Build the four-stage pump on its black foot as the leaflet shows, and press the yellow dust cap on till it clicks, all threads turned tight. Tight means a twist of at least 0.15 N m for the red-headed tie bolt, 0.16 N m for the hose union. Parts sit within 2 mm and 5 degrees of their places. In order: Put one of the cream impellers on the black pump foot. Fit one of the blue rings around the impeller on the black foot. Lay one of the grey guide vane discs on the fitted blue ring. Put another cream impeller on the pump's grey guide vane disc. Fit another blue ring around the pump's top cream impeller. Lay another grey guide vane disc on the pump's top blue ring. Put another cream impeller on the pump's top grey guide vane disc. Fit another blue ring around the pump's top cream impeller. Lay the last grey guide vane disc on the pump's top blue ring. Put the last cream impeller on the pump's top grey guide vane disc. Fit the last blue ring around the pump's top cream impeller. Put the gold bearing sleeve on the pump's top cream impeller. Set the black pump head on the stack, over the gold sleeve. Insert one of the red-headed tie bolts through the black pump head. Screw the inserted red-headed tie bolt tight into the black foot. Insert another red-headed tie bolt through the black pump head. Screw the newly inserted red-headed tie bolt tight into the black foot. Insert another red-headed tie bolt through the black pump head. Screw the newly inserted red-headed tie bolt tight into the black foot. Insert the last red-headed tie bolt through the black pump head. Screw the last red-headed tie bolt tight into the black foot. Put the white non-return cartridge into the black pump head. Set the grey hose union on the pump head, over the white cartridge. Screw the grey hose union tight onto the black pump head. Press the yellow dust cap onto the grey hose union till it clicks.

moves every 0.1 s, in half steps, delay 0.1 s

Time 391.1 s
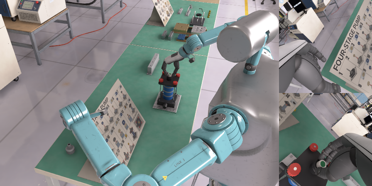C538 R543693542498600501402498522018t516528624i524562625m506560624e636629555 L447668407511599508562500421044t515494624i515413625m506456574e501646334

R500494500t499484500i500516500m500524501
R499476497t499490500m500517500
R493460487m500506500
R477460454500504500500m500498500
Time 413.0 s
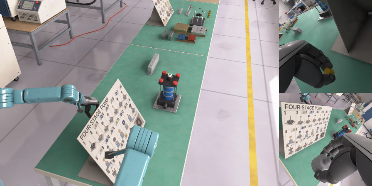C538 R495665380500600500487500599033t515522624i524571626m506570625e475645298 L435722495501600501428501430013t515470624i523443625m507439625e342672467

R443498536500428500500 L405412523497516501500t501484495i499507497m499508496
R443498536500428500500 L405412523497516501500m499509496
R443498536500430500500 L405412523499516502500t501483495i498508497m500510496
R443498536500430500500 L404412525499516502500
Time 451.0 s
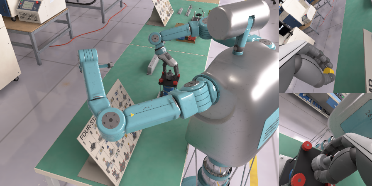C538 R543695542500600500565500424034t515522624i524572625m506571625e593632563 L446666479500600500538500408013t516469624i524443625m506439625e478645395

R501500503500618500500t502517496i499490498
R501500503500620500500t503519495m500491497e599482549
R501500503499620502500t503520495i499489497
R501500503499618502500e596460527
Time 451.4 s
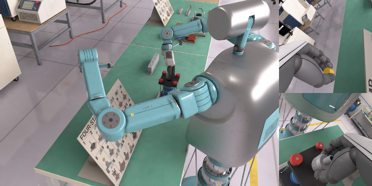C538 R543695542501600501484501401034t514522624i524572625m507571625e613629573 L446666479500600500538500408013t516469624i524443625m506439625e478645395

R502500501499614502500
R502498501499596502500
R500498500499576502500e515418483
R499500497499566502500
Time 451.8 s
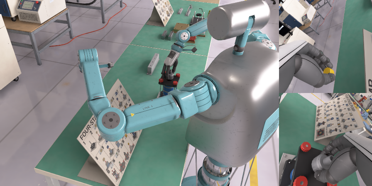C538 R543695542501600501420501440033t514522624i524571625m507571625e623615573 L446666479500600500538500408013t516469624i524443625m506439625e478645395

R500500500499558502500e453380438
R502498501500542500500e458416447
R503498499498526499500t504519496
R501500498498522499500t503514497i498492499m500494498e501496498
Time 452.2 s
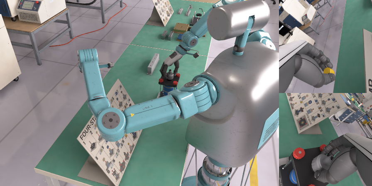C538 R543695542500600501404501473033t514522624i524571625m507571625e617598563 L446666478500600500538500408013t516469624i524443625m506439625e478645395

R500500500500522500500
R498500499500522500500t503515497
R500500500500522500500
R500500500500520500500t503514497
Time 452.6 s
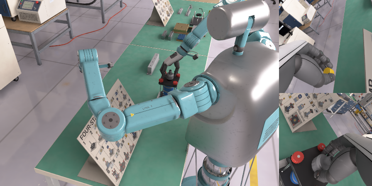C538 R543695542501600500401501488034t515522624i524572625m507571625e621604568 L446666479500600500538500408013t516469624i524443625m506439625e478645395

R500500500500520500500
R500498500500520500500
R500500500500520500500
R500500500502526501500
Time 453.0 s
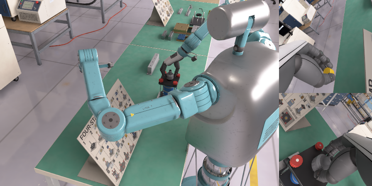C538 R543695542501600500400501503034t515522624i524572625m507571625e622608570 L446666479500600500538500408013t516469624i524443625m506439625e478645395

R501500498500558500500 Lt499487496i500503499
R501500498500594500500e451522495
R501500498500614500500t503516496i499490498m499493498
R499500497502618501500t503518496i499489498m499492498e401508465
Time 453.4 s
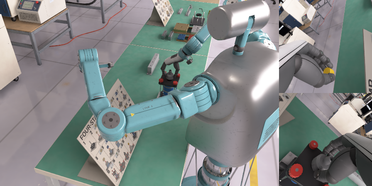C538 R543695542500600499415501552034t515522624i524572625m507571625e613613569 L446666479500600500538500408012t516469624i524443625m506439625e478645395

R499500497502618501500t503520495m499491498
R499500497501618498500e406514451
R499500497501618498500i498488497
R499500497501614498500m500492497e431520455
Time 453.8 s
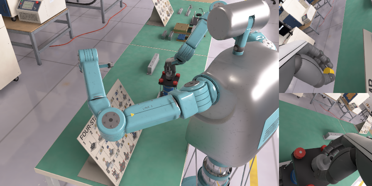C538 R543695542499600499486501599034t515522624i524572626m506570625e594616560 L446666479500600500538500408012t515469624i524444625m506439625e478645395

R500500496501574498500
R499500497501528498500
Rt502518496i499490498m500493498
Rt502516496i499491498m500494498
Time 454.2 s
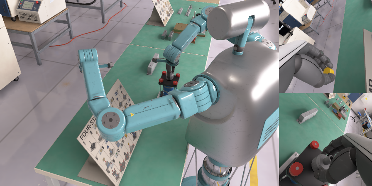C538 R543695541500600500529500596034t516522624i523572625m506570625e588618556 L446666479500600500538500408012t515469624i524444625m506439625e478645395

Rt501511498i500493499m500496499
Rt501504499i500497499m500498499
Rt500499500i499500500m500500499
R500500500500502500500t500499500i499501500m500501500
R500500500500496500500t500499500i500502500m500502500
R500500500500462500500t500498500i500502500m500502500e518480509
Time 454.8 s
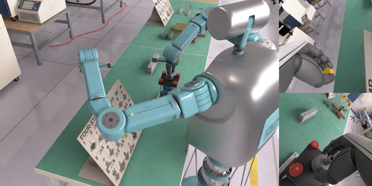C538 R543695542500600500530500596037t515520624i523573626m506572625e588618556 L446666479500600500538500408012t515469624i524444625m506439625e478645395

R502500501500422500500t500496500i500504500m500504500
R502500501500400500500t500497500i500503500
R502500501498396499500i500502500m500503500e571478541
R501498503498396499500
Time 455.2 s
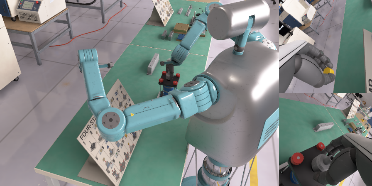C538 R543695542500600500472500596044t515517624i523577626m506576625e599613562 L446666479500600500538500408012t515469624i524444625m506439625e478645395

R499498502499396502500e589488542
R499500502499396502500
R500500500500396500500e583492527
R499502502498396499500i501500500
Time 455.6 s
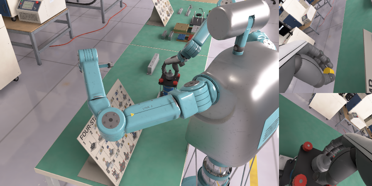C538 R543695542501600501413500549045t515517624i523577626m506577625e617611570 L446665479500600500538500408012t515469624i524444625m506439625e478645395

R499500502497402501500e533460492
R498496504498436504500
R496496503499476502500
hold
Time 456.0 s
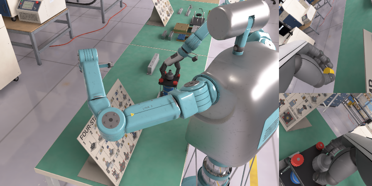C538 R543695542500600500400500493045t515517624i524577626m506577625e621604568 L446666479500600500538500408012t515469624i524444625m506439625e478645395

hold
Rt500502500i500497500m501498500e506506505
Rt500505500i500494500m501495500
R499500502500502500500e509514509
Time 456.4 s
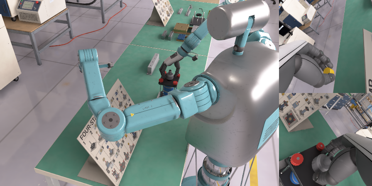C538 R543695542500600500400500493043t515517624i524576626m506576625e621605568 L446666479500600500538500408012t515469624i524444625m506439625e478645395

Rt500504500i500494500m500495500e509516509
Rt500499500i499500500m500495500
Rt500501500i499498500m500499500e508510506
Rt501512498i499493498m499495498
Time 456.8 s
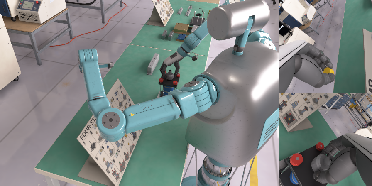C538 R543695542500600500400500493037t515519624i524572626m507571626e623608570 L446666479500600500538500408012t515469624i524444625m506439625e478645395

R503502499500508500500t502523495i499488497m499492497e510526512
R503502499501540498500t502523495m499491497e510554521
R503500499500574500500t503524494i499487497m500489497
R500500500499596502500t503526493i498485497m500488496
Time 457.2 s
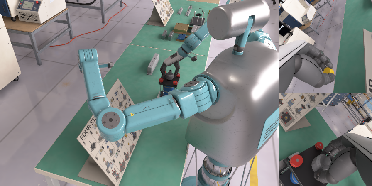C538 R543695542501600500401501513034t515522624i524571625m506571625e623616573 L446666479500600500538500408012t515469624i524444625m506439625e478645395

R498500499499604502500t503529491i498483496m500486495e429516486
R499500497502598501500t504530490
R501500498503586499500t504531490i498483495e417502468
R501500498500572500500m499486495
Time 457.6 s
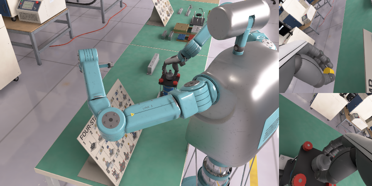C538 R543695542500600500434500575033t514522624i525570626m507570625e608619569 L446666479500600500538500408012t515469624i524444625m506439625e478645395

R501500498500560500500
R501500498501556498500e452504475
R501500498501554498500t508530490e456492473
R501500498501554498500
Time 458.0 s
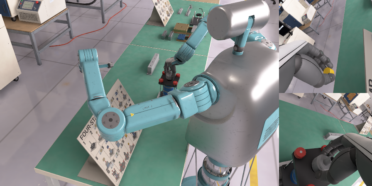C538 R543695542500600500473500596033t510523624i525570625m507571625e598620564 L446666479500600500538500408012t515469624i524444625m506439625e478645395

R501500498500552500500t511530490m499484494
R501500498500536500500
R503500499500516500500
Rt513529490i495484495
